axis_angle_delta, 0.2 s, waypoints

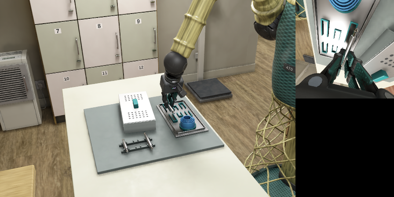R 647 -237 82, -11 -39 -92, 96 -27 0, 11. Base. Camera 1325 762 763, -44 -76 -48, -85 52 -4

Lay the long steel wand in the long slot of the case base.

position: -0.3 -0.2 -1.4; rotation: 0.51 0.43 -0.75 0.5; gripper: 0.8
base: 0.0 0.0 0.0
